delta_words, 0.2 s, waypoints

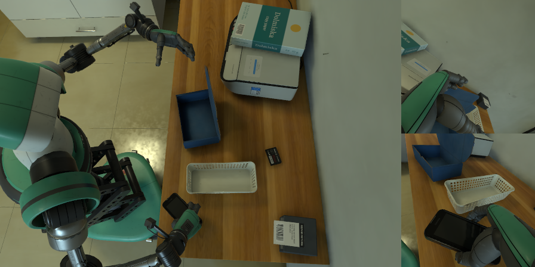R -144 1017 117, -28 92 26, 73 3 68, 62, tips 14 11 124, 24 87 125, 6 88 125, -10 42 57, -22 41 51. L -146 751 599, 22 16 -96, -97 0 -22, 96, tips 15 12 123, 21 -106 124, 4 -106 125, -13 -107 122, -28 -104 102. Base. Camera 1078, -7 92 39, 100 8 0

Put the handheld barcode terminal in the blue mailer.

R left 12 up 38 away 10 tipaway 1 tipleft 5 close 15t504538491i498474497m500485497r500500500l500500500 L right 0 B500500500
